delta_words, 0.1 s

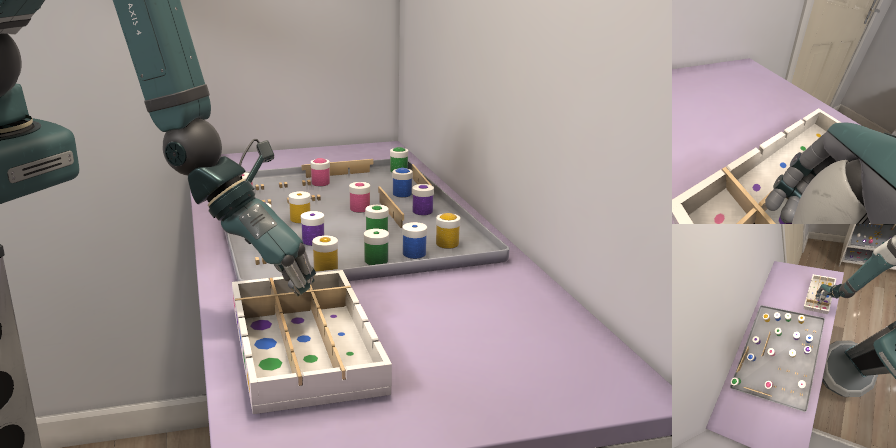R -54 445 907, 32 90 29, 53 8 -84, 21, tips 13 7 124, 20 44 119, 5 42 112. Base. Camera 504, -1 37 93, 100 2 0

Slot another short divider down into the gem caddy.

R right 15 up 15 away 37 tipnear 1 ccw 6 close 6t501506501i500500501m500500500 B500500500
